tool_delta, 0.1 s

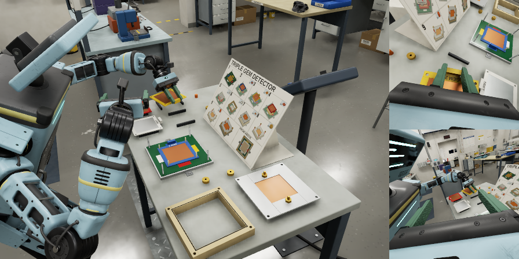R -229 414 841, -10 10 99, 100 1 10, 110. L -118 656 1277, 49 65 -58, -77 1 -64, 33. Base. Camera 749, -3 54 84, 100 5 0

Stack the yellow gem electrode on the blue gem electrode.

R500500500 L522516527514500488467
